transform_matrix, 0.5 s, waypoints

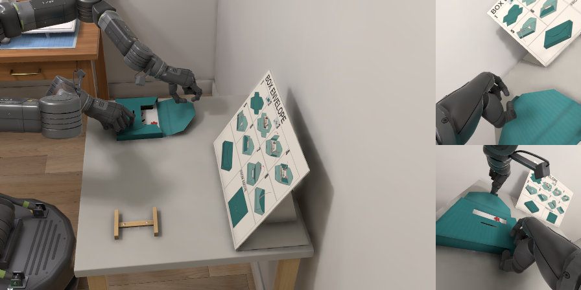R 480 32 17, 32 12 -94, 94 -17 30, 21, tips 16 22 106, 17 72 107, 6 43 74, -10 40 66, -22 39 60. L 695 117 61, 35 0 -94, -93 14 -34, 6, tips 18 -30 106, 18 -59 108, 6 -44 65, -10 -42 58, -22 -41 52. Base. Camera 704 -1261 1042, 5 76 -64, 100 -3 4
right matrix: 0.121 0.941 0.316 0.480 0.979 -0.166 0.118 0.032 0.164 0.295 -0.941 0.017; gripper: 0.021; thumb: 0.016 0.022 0.106; index: 0.017 0.072 0.107; middle: 0.006 0.043 0.074; ring: -0.010 0.040 0.066; little: -0.022 0.039 0.060
left matrix: -0.127 -0.929 0.347 0.695 -0.991 0.136 0.001 0.117 -0.048 -0.344 -0.938 0.061; gripper: 0.006; thumb: 0.018 -0.030 0.106; index: 0.018 -0.059 0.108; middle: 0.006 -0.044 0.065; ring: -0.010 -0.042 0.058; little: -0.022 -0.041 0.052
base: 0.000 0.000 0.000

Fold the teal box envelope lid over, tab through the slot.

right matrix: 0.121 0.942 0.312 0.481 0.979 -0.165 0.119 0.032 0.163 0.291 -0.943 0.014; gripper: 0.022; index: 0.016 0.073 0.109; middle: 0.006 0.044 0.074; ring: -0.010 0.040 0.065; little: -0.021 0.039 0.059
left matrix: -0.124 -0.992 0.024 0.697 -0.992 0.124 -0.003 0.133 0.000 -0.024 -1.000 0.041; gripper: 0.021; thumb: 0.017 -0.021 0.106; index: 0.017 -0.072 0.108; middle: 0.007 -0.044 0.073; ring: -0.010 -0.041 0.065; little: -0.022 -0.040 0.058
